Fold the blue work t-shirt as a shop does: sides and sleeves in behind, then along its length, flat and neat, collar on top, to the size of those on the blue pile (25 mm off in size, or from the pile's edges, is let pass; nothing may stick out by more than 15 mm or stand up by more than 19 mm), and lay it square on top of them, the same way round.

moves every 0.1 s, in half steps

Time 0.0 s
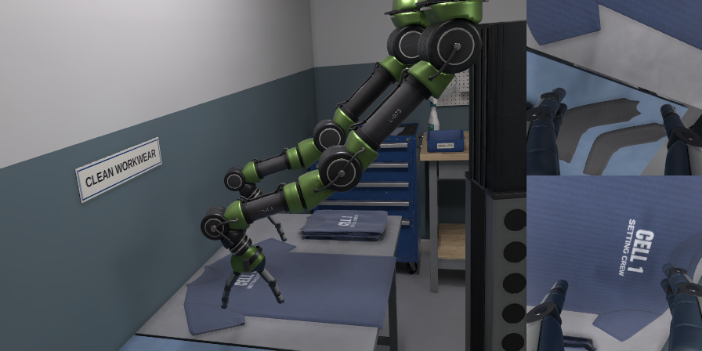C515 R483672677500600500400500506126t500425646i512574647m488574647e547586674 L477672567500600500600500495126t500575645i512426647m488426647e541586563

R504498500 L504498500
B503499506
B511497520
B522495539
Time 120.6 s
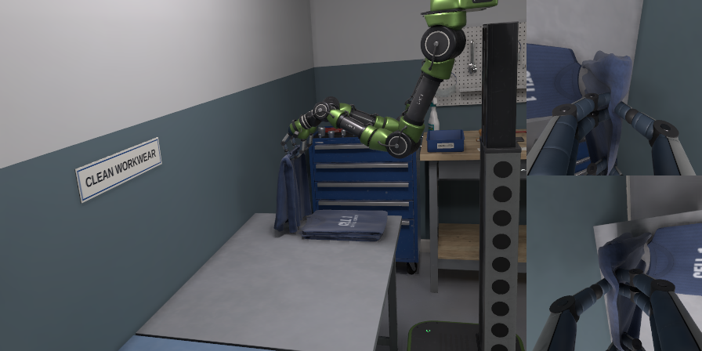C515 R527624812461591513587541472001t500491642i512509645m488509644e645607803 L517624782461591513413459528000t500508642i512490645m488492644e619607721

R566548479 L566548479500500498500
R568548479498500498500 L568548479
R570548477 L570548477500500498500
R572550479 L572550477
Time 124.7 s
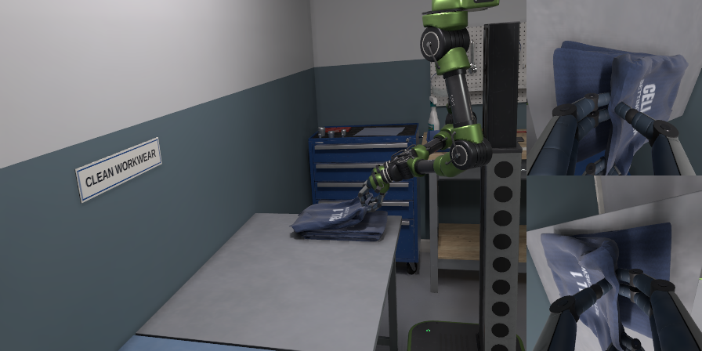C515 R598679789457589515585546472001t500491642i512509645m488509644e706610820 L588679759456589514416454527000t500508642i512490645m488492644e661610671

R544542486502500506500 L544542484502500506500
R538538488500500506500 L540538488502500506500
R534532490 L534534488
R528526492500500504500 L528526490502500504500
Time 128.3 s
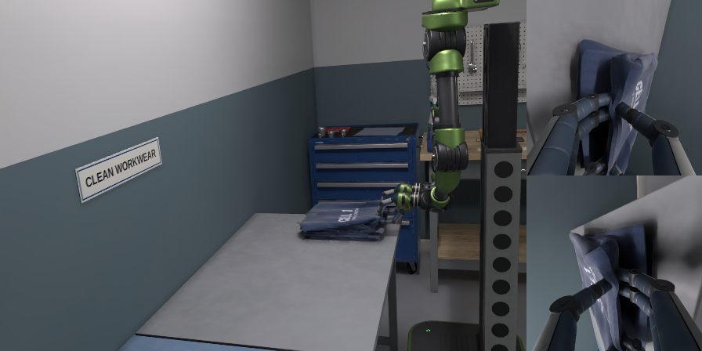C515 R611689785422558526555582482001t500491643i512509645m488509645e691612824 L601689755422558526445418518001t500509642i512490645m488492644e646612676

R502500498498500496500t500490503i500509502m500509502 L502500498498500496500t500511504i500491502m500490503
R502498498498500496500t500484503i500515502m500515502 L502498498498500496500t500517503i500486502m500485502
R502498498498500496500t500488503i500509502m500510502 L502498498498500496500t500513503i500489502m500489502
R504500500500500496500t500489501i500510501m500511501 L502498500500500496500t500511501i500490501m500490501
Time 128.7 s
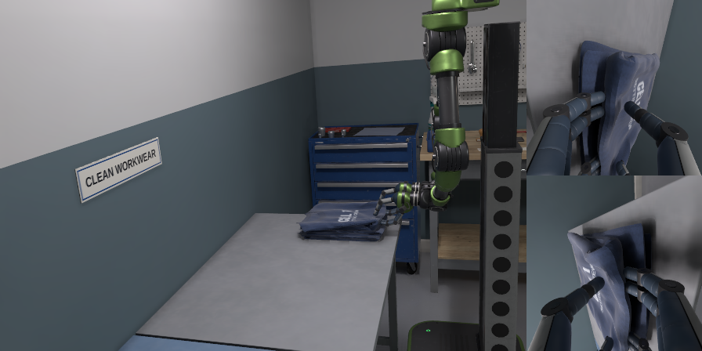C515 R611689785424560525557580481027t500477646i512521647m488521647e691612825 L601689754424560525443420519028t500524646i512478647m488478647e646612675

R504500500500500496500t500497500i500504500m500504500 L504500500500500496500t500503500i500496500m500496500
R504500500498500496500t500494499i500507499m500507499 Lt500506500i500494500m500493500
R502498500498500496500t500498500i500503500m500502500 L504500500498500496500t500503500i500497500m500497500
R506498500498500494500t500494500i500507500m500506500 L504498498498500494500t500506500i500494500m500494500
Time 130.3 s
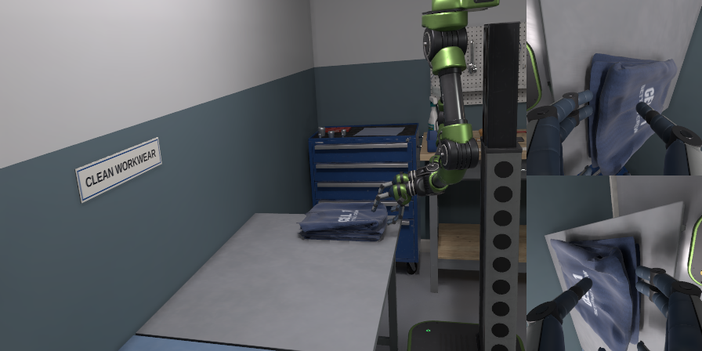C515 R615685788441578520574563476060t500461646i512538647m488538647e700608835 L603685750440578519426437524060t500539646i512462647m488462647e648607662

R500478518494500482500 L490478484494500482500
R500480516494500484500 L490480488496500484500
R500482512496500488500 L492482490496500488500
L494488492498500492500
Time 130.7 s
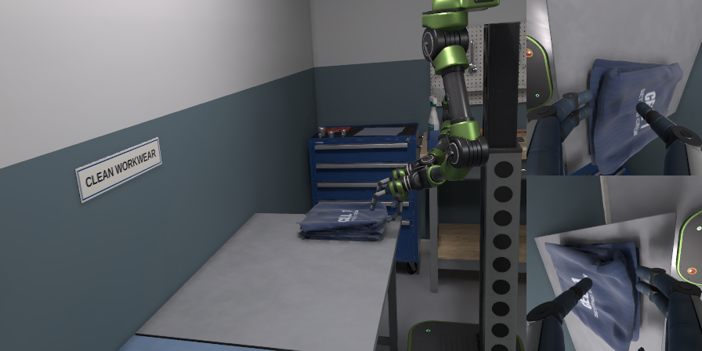C515 R615682790447583518579556474060t500461646i512538647m488538647e707606835 L602682748447583517421444525060t500539646i512462647m488462647e654605658

hold
R500498502
hold
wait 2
R494490502498500496500t500502500i500498500m500498500 L494492500498500496500t500498500i500502500m500502500
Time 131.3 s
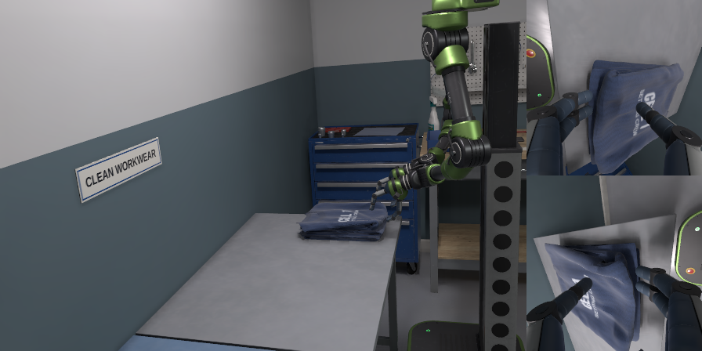C515 R615681791448584517579555474060t500461646i512538647m488538647e708605835 L601681747448584517420445526060t500539646i512462647m488462647e655605657

R486482506496500492500t500510498i500493499m500493499 L484482500496500492500t500490498i500507499m500507499
R478470510496500486500t500505500i500495500m500495500 L474470502496500488500t500495500i500505500m500505500
R472462514496500484500t500505500i500495500m500495500 L468462500496500484500t500495500i500505500m500505500
R466454516494500482500t500504500i500495500m500496500 L462454502494500482500t500496500i500505500m500505500
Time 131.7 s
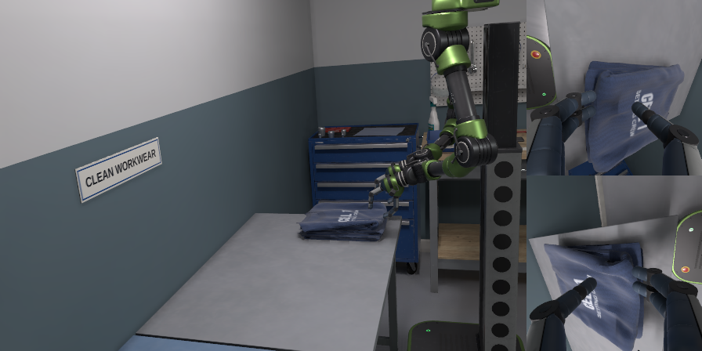C515 R613679792452586516582550473049t500467645i512533646m488533646e712605832 L599679747452586515418450527049t500533645i512467646m488467646e661605658

R460450518492500480500t500505500i500496500 L456450502494500480500t500495499
R450456524492500480500t500516496i500488498m500488498 L444456505494500480500t500484496i500512498m500512498
R438466527494500480500t500504500i500495500m500495500 L432466507494500480500t500496500i500505500m500505500
R430474533494498482500t500503501i500496501m500496501 L422474509494500482500t500498501i500504500m500504500
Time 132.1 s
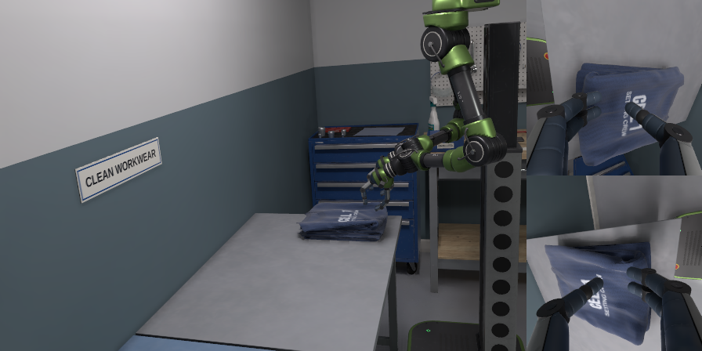C515 R606671795464592512588538471029t500478643i512524646m488524645e716606822 L590671748463592512412462528029t500522643i512476646m488476646e670606665

R424478537494498482500t500500502i500497501m500497501 L414478511494500482500t500500502i500503501m500503501
R420480539494498482500t500503501i500496500 L410478511494502482500
R418480539494500480500t500504500i500494500m500495500 L410478513494502480500t500496500i500504500m500504500
R418480539494500480500t500504500i500495500m500495500 L410478511492502480500t500496500i500505500m500505500
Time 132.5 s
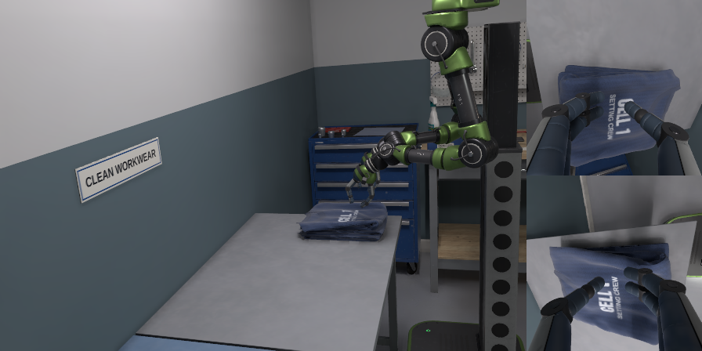C515 R593668801474596509591528470025t500479645i512521647m488522647e708611810 L577668750473596509409472529026t500522645i512479646m488479646e669611679

R420480539494500480500t500504499i500497499m500497499 L410480511492500480500t500498500i500502500m500502500
R420486537494500480500t500511496i500492497m500491497 L412488513492500480500t500489496i500509497m500509497
R420494535494500482500t500503499i500497499m500498499 L414494515494500482500t500497499i500503499m500503499
R422502531494500484500t500507498i500494499m500494499 L418502515494500484500t500490496i500508497m500508497
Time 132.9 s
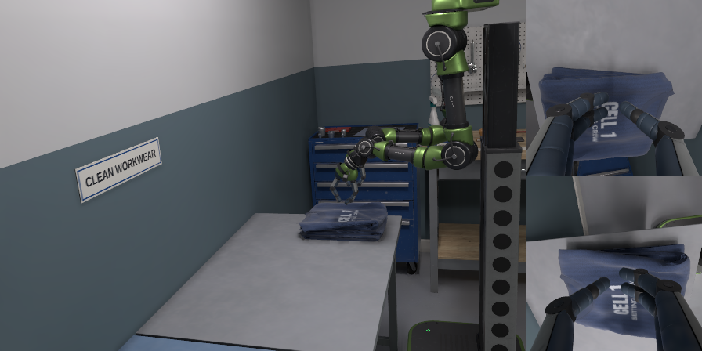C515 R580666807485599505594516469011t500487643i512514645m488515645e692614805 L563666752485599505406484530012t500515643i512485645m488485645e657614692

R426506531496500486500t500497501i500502501m500502501 L420506515496500486500t500502501i500499501m500499501
R430506529496500488500t500495502i500503501m500502501 L424506513496500488500t500495499i500504499m500504499
R436506527496500488500m500503502 L430506513496500488500t500506503i500496502m500496502
R440506523496500490500m500502501 L436506511496500490500m500496502
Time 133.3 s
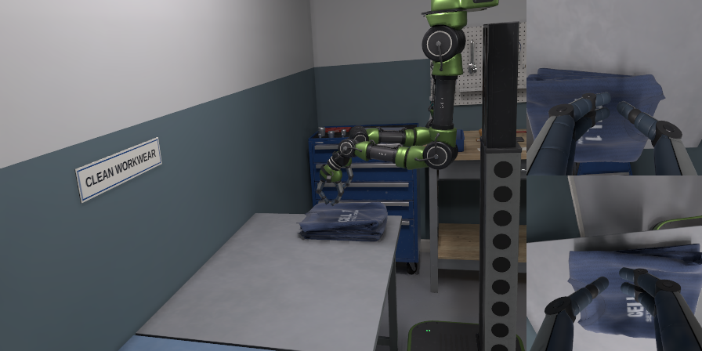C515 R570667812491600503595509469015t500484644i512515646m488516646e676615804 L551667754491600503405491531008t500512643i512487645m488487645e645615701

R446506521496500490500 L442506511496500490500
R454504518498500492500 L450504510498500492500
R462502516498500494500 L460502508498500494500
R476500510 L474500504
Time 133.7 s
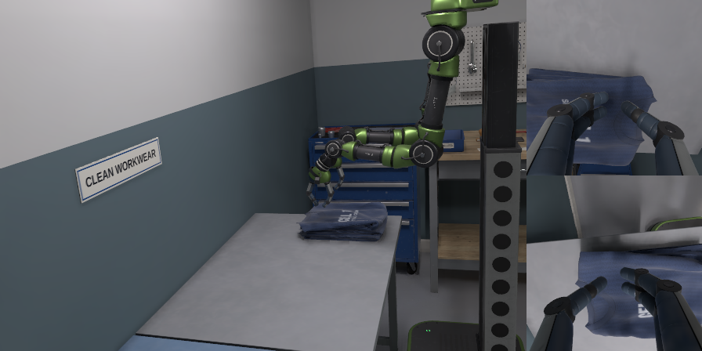C515 R560669815497600501595503469018t500482645i512517646m488517646e665613805 L541669756498600501405497531017t500518645i512483646m488483647e635613707

hold
R498498502
L502498500500500500500
hold
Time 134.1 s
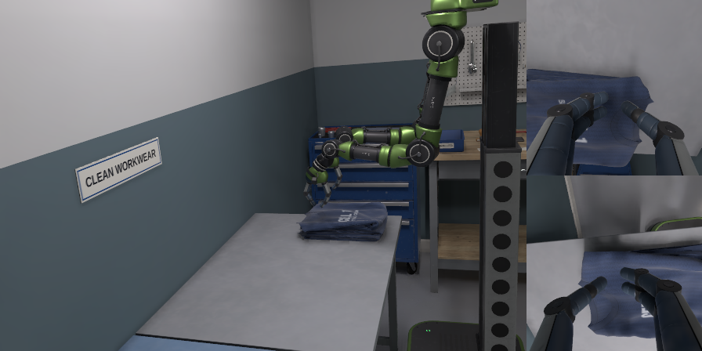C515 R559669816498600501595502469018t500482645i512517646m488517646e663613805 L540669756498600501405498531018t500518645i512483646m488483647e633613708

hold
R506506496 L506506498
R512512494 L514512496
R520520490500500498500 L522520494
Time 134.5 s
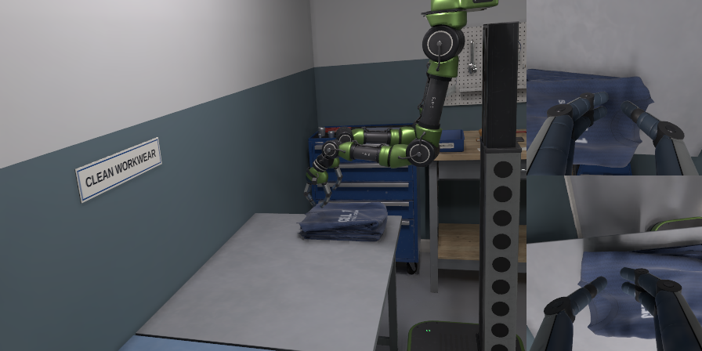C515 R559669816498600501595502469018t500482645i512517646m488517646e664613805 L540670756498600501405498531018t500518645i512483646m488483647e633613707

R526524488 L528524494500500498500
R530528486 L532528492
R534532484 L536532492
R536538482500500498500 L538536490
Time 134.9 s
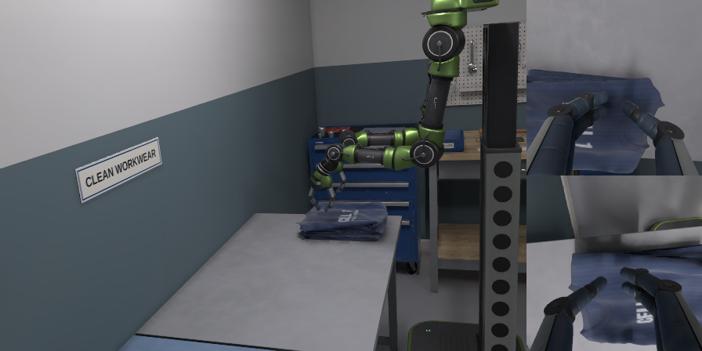C515 R564674814499600501595501469018t500482645i512517646m488517646e667614805 L545674755499600501405499531018t500518645i512483646m488483647e637614706

R536540482 L540540490
R534542484 L538542492498500498500
R532544486 L534546492
R526546490 L526548494
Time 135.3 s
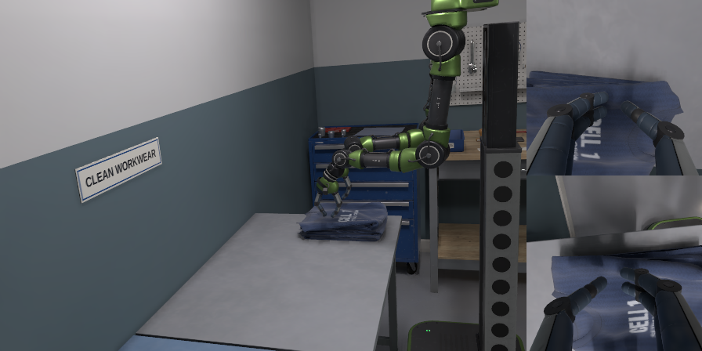C515 R568680812500600501595500469018t500482645i512517646m488517646e672614804 L550680754500600500405500531018t500518645i512483646m488483647e640614704

R522548492 L522548494500500500500
R514548496 L514546496
R510544500 L508544496
R506538502 L504538498
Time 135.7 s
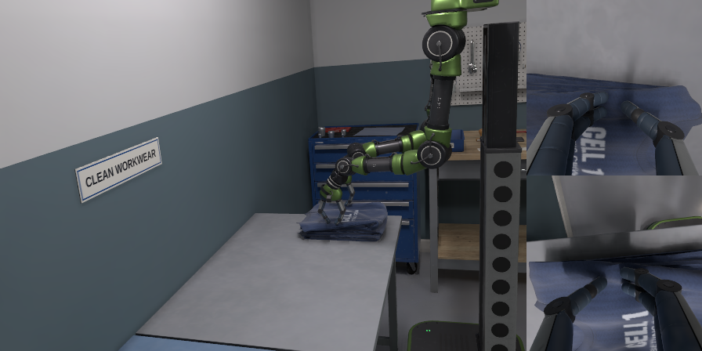C515 R571688810500600501595500469018t500482645i512517646m488517646e673614804 L553688753500600500405500531018t500518645i512483646m488483647e642614703

R504530502498500500500 L502530498
R502520502 L502520500
R502510500i500501501
hold
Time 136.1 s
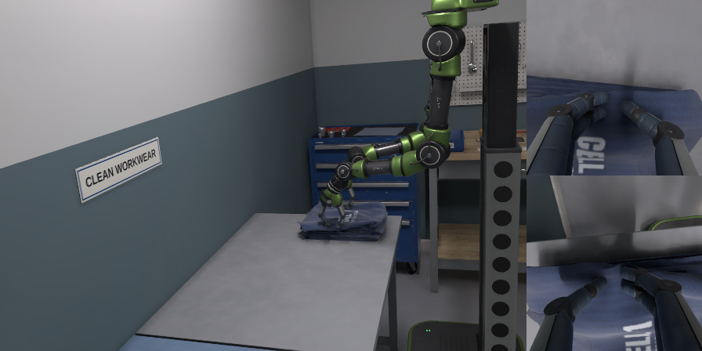C515 R572692811500600500595500469018t500482645i512517646m488517646e672614804 L553692753500600500405500531017t500518645i512483646m488483647e641614704

hold
hold
R502488500 L502488498t500501501
R502474500 L502474498
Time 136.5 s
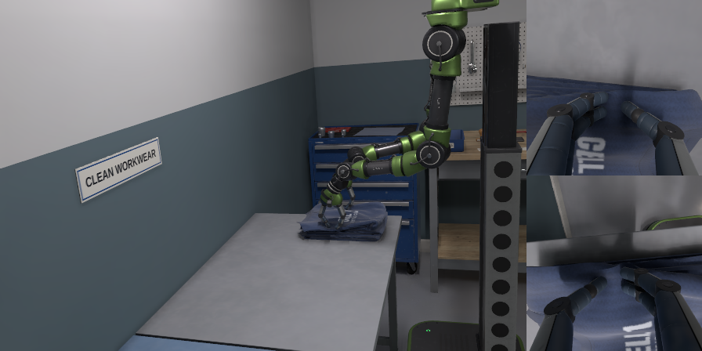C515 R572692811500600500595500469018t500482645i512516646m488517646e672614804 L553692753500600500405500531018t500518645i512483646m488483647e641614704

R506458498t500500501i500502501 L506456498
R512448494 L512446496
R528444486i500501500 L528444494
R542448480i500500499 L546450488
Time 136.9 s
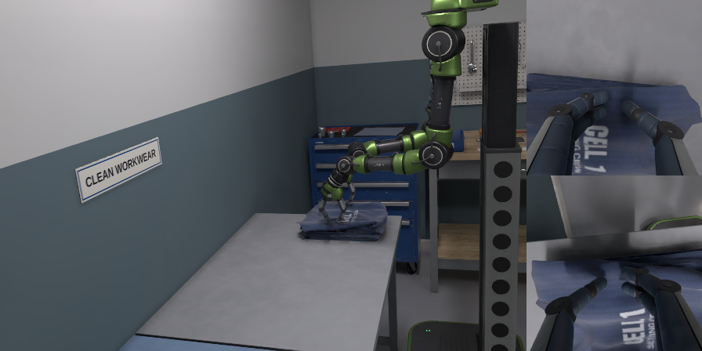C515 R573685810500600500595500469019t500481646i512518647m488517646e675614804 L554685753500600500405500531019t500519646i512483646m488483647e644614702

R556464475t500500499 L560466485
R560480473 L564480485
R556492475 L558492487
R546498478 L550498488
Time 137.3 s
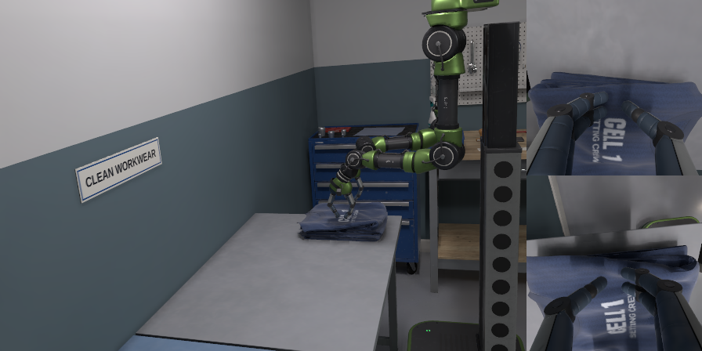C515 R582680806500600500595500469019t500482645i512518646m488517646e684615804 L564681750500600500405500531019t500519646i512483646m488483647e652615697

R530500486 L532500490
hold
hold
L504498500
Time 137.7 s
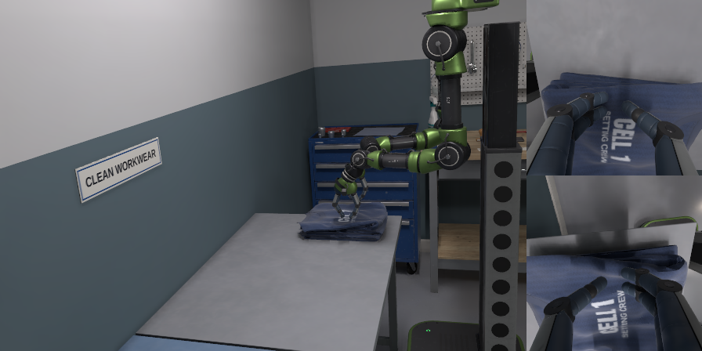C515 R585681804500600500595500469019t500481645i512518646m488517646e688614804 L567681749500600500405500531019t500519646i512483646m488483647e654614695

hold
hold
R510498496 L508498498
R516498494 L516498496
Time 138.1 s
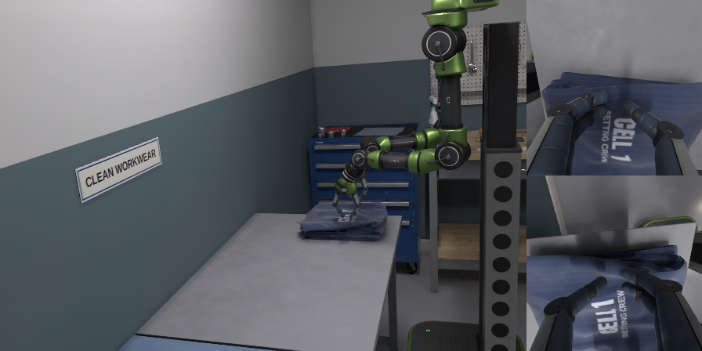C515 R585681804500600500595500469019t500481645i512518646m488517646e688614804 L568681749500600500405500531019t500519646i512483646m488483647e655614695

R524496490 L524496494
R528496488 L530496494
R534496484 L534496492
R538496484 L538496492
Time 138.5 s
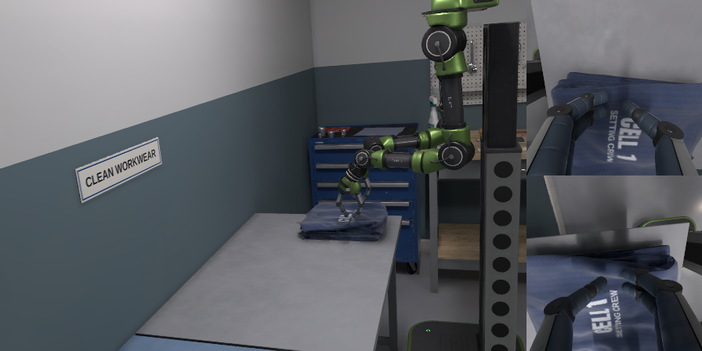C515 R589680803500600500595500469019t500481645i512518646m488517646e692614805 L572680748500600500405500531019t500519646i512483646m488483647e658614692

R540494482 L542496490
R542496482 L546496490
R544494480 L548494490
R548496480 L550496490
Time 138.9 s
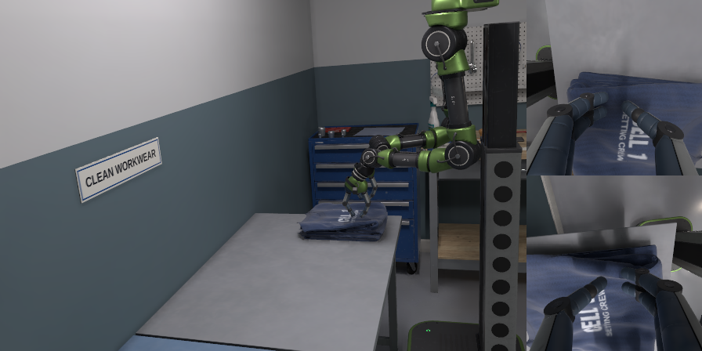C515 R595680800500600500595500469019t500481645i512518646m488517646e697613806 L577680747500600500405500531019t500519646i512483646m488483647e662613688

R548500480 L550500488
R548508480 L548506488
R544516482 L548512488
R542522484 L544518488
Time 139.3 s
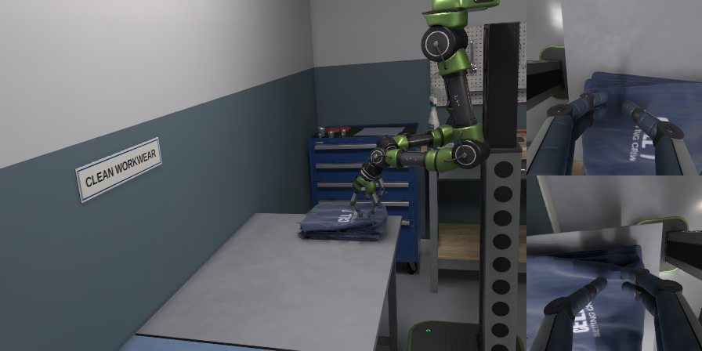C515 R602680797500600500595500469019t500481645i512518646m488517646e703612808 L585680745500600500405500531019t500519646i512483646m488483647e666612683

R532530490 L536528490
R524536496 L522536492
R518540504 L514540492
R514538508 L510540492
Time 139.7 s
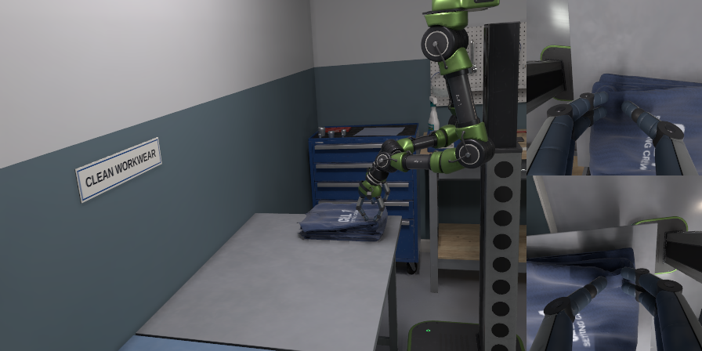C515 R607685796500600500595500469019t500481645i512518646m488517646e706611810 L590685744500600500405500531019t500519646i512483646m488483647e668611680

R516536512 L508536492
R514530512 L508534492
R514528510t500503499i500498499m500497499 L508528492
R512522508t500507498i500495499m500495499 L508524494t500499499
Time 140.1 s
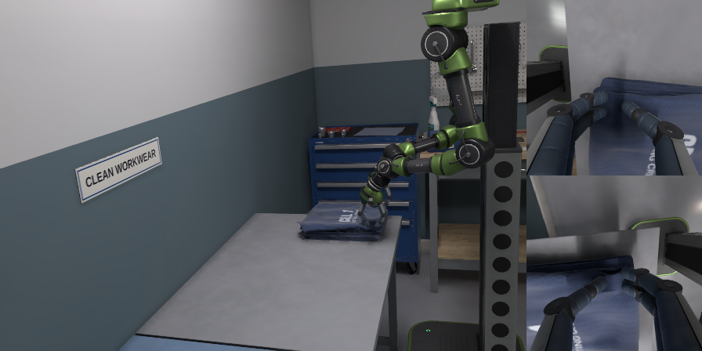C515 R609691798500600500595500469018t500482645i512517646m488517646e707611809 L591691743500600500405500531019t500519646i512483646m488483647e668611680

L506516494
R506508504m500496499
Rm500498500
Rt500501500m500499500
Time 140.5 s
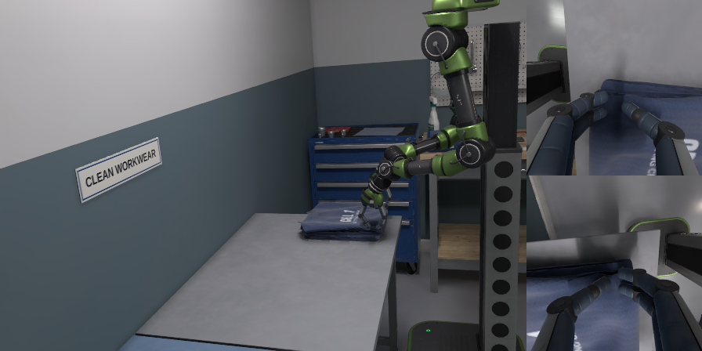C515 R610692798500600500595500469009t500487644i512514645m488513645e708611809 L592692742500600500405500531018t500519645i512483646m488483646e668611680

Rt500499501i500501501m500501501 Lt500499500
hold
Rt500499501
Lm500498500
R502504500
hold
R502506500 L502506500t500498500m500498501
Rt500499501m500501501
R502508500i500501500
L502506498
Lm500498501
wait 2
Lm500498502
Lt500499501
hold
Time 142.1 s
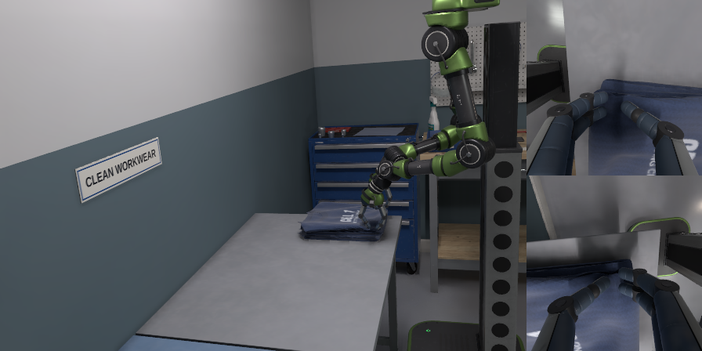C515 R610692798500600500595500469010t500486645i512515646m488513646e708611809 L592692742499600500405499531018t500518645i512483646m488483647e668611680

hold
hold
hold
Lt500500499
Lm500498500
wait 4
R502500502 L502500498
R502494502 L504494498t500500501
R504486502 L504484498
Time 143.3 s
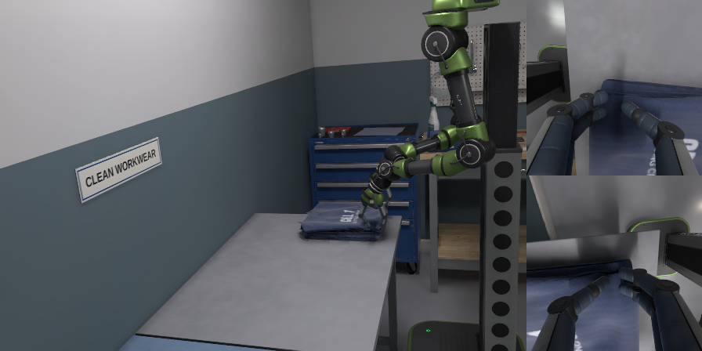C515 R610692798500600500595500469011t500485645i512515646m488513646e708611809 L592692742500600500405500531018t500519646i512483646m488483647e668611680

R504478500 L504476498
R502470500 L502468498
R500464500 L502464500m500499500
R500460500 L500460500m500501500
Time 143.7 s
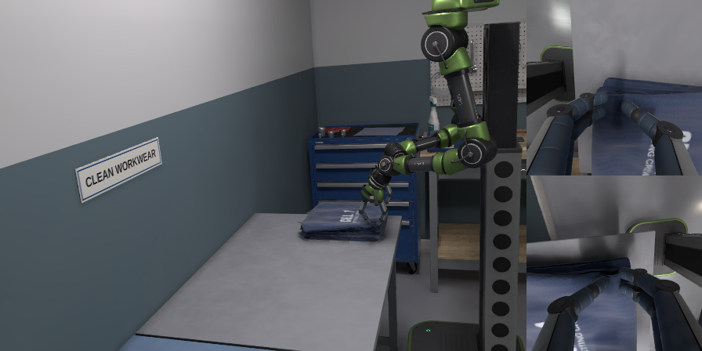C515 R610687799500600500595500469012t500485645i512515646m488514646e709610810 L592687742500600500405500531019t500518646i512483646m488481647e669610679

R498460500t500497500i500502500m500504500 L498460500
R492462504 L490464502
R484466506m500503500 L482468504
R476470510 L476472506
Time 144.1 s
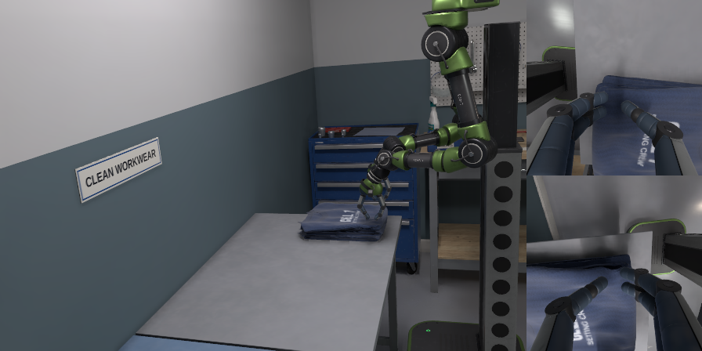C515 R609681799500600500595500469017t500482645i512517646m488517646e709610809 L591681742500600500405500531018t500518646i512483646m488482647e670610679

R474474510 L472474506
R474476512 L472476506
R476478510 L474478506
R480482508 L478480504
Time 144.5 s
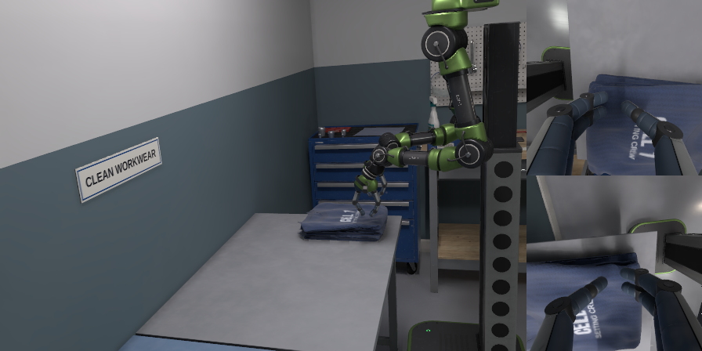C515 R605678801500600500595500469018t500482645i512517646m488517646e707611808 L586678743500600500405500531018t500518646i512483646m488482647e668611682

R484486506 L484484504
L490490502
R494494502
hold
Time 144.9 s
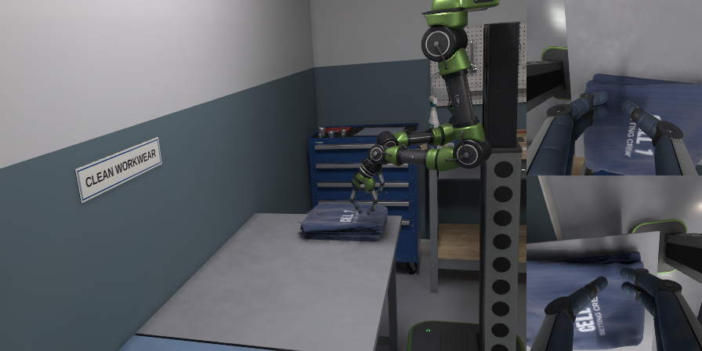C515 R603676802500600500595500469018t500482645i512517646m488517646e705612807 L584676744500600500405500531018t500518646i512483646m488482647e667612684

hold
R502500500
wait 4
R502500498
hold
hold
R502500500
hold
hold
R492500502 L492498504
R482500506 L482498508
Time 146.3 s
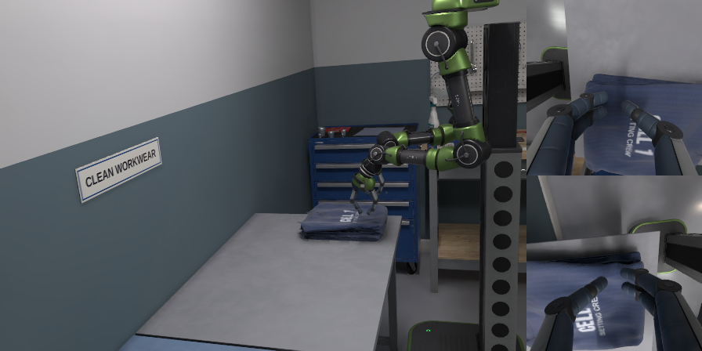C515 R603676802500600500595500469018t500482645i512517646m488517646e705612807 L584676744500600500405500531018t500518646i512483646m488482647e667612684

R470500508 L470498512
R462498512 L462500514
R454498512 L456500516
R450498514 L452500518
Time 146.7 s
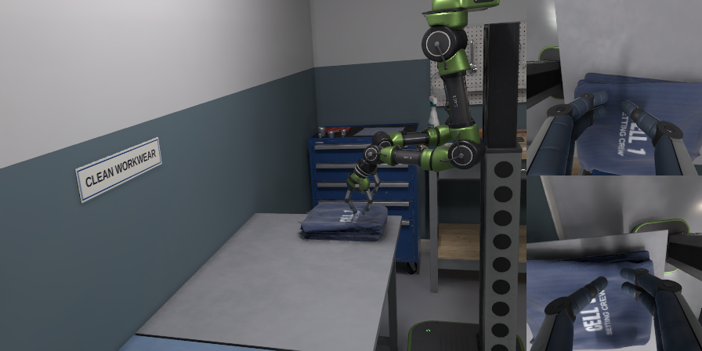C515 R597676803500600500595500469018t500482645i512517646m488517646e700613806 L579676746500600500405500531018t500518646i512483646m488482647e663613688

R444498515 L446498519
R442500515 L442498521
R436498517 L438498521
R434498517 L436498523
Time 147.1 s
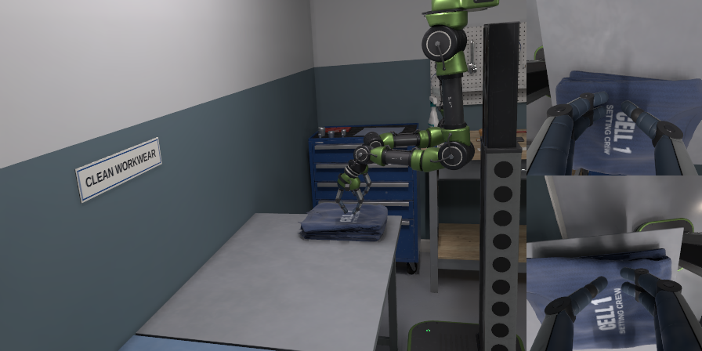C515 R589676805500600500595500469018t500482645i512517646m488517646e691614804 L571676749500600500405500531018t500518646i512483646m488482647e656614694

R430500519 L434500523
R430502519 L432502525
R428506519 L430506525
R428508519 L430510525
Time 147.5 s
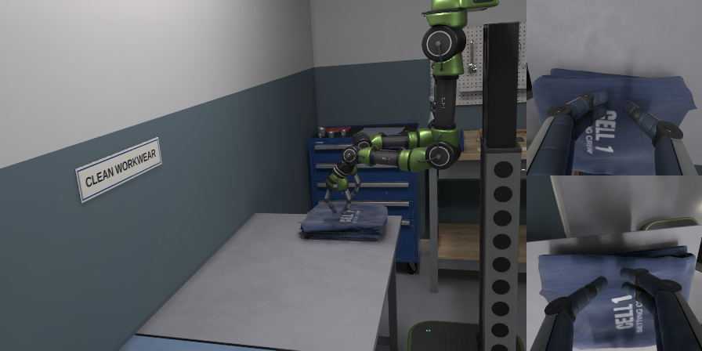C515 R576677809500600500595499469018t500482645i512517646m488517646e679615804 L558677753500600500405500531018t500518646i512483646m488482647e647615700

R428512519 L430512525
R430514519 L430512525
R432514517 L432512525
R432514517 L434512523
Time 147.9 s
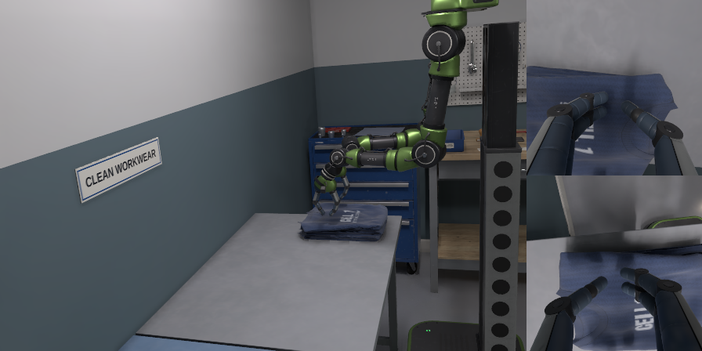C515 R565679812501600500595499469018t500482645i512517646m488517646e667614804 L547679758500600500405500531018t500518646i512483646m488482647e636613706

R436514517 L438516521
R442518515 L444520519
R454528514 L456528516
R468538510 L468538512
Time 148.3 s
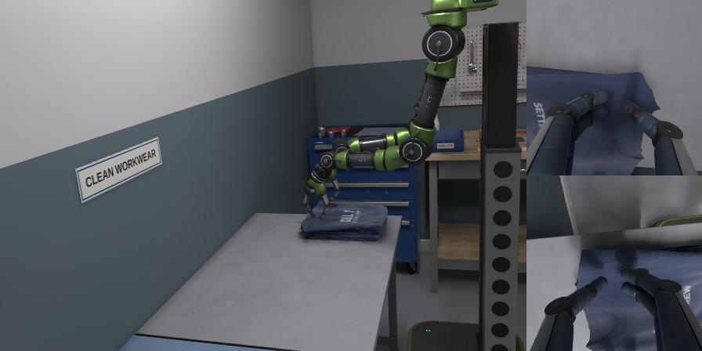C515 R555683815501600500595499469018t500482645i512517646m488517646e657611805 L537682761500600500405500531018t500518646i512483646m488482647e627611712

R482544506 L482544506
R492544502 L492544502
R500540500 L498540500
R502534500 L502534500
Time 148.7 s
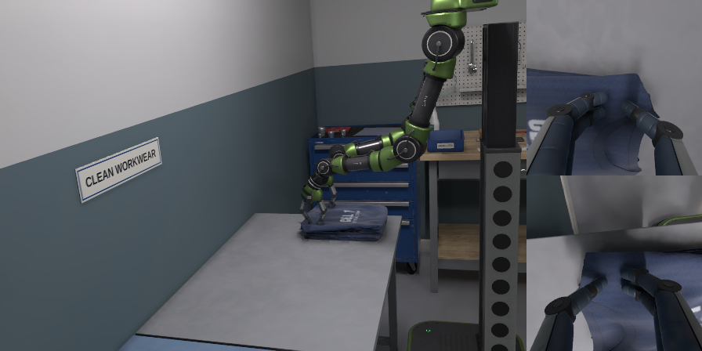C515 R552689816500600500595499469018t500482645i512517646m488517646e652610806 L535689762500600500405500531018t500518646i512483646m488482647e623610714

R504522498 L504522500
R502512498i500501501 Lt500500499
L502504500
hold
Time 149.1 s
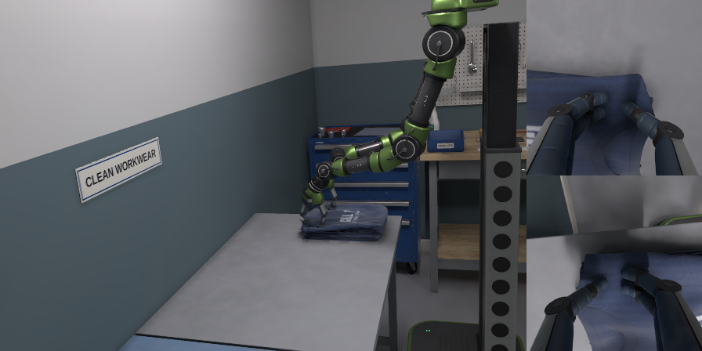C515 R552692816500600500595500469017t500482645i512517646m488517646e651610806 L535692762500600500405500531017t500518645i512483646m488483647e622609714

Lt500501500
Rm500501501
Rt500499501
R502502496 L502500502
R500502494 L502500504m500500499
R500502492t500499500 L504502506
R500504492 L504502508t500501501
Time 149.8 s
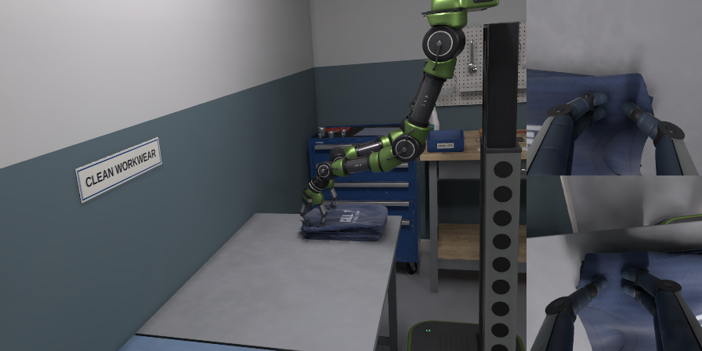C515 R552692815500600500595500469018t500482646i512517647m488517647e651610806 L535692762500600500405500531018t500518645i512483646m488483646e622609715

R500502490m500502501 L504500508
R498502490 L504500508m500499501
R498502488t500499500 L504500508
R498502490 L504500508i500499501
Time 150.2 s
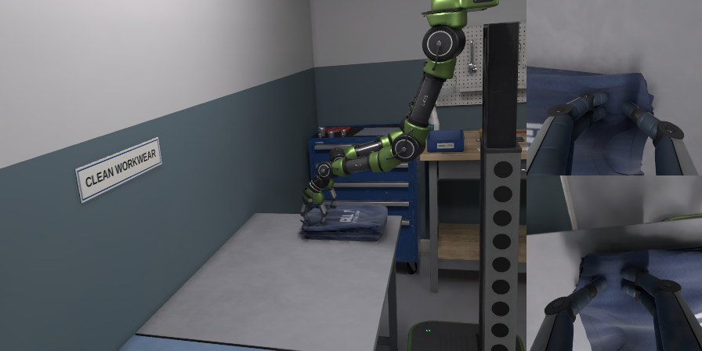C515 R552692814500600500595500469018t500482645i512517646m488517647e651609805 L535692764500600500405500531018t500519646i512483646m488483646e622609715

R500502490 L504500508m500499501
hold
Lm500499501
Rm500502500
R502502496i500502501
Lt500500499
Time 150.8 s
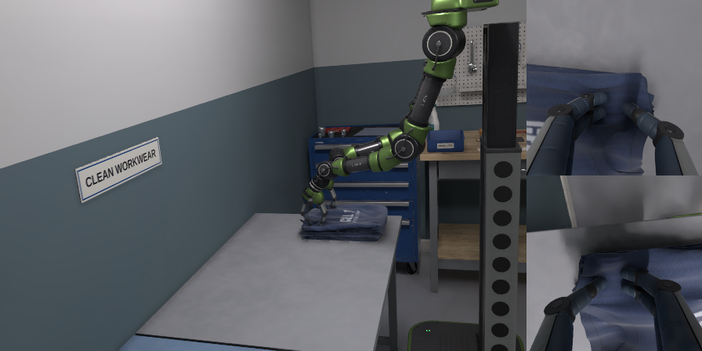C515 R551692813500600500595500469018t500481645i512517646m488517646e650609805 L536692764500600500405500531019t500519646i512483647m488483647e622609716

hold
Rm500502501
hold
L502500500i500499500
R502496498 L502494500t500500501
R502488496 L502486502
R502478496i500502501 L504476500
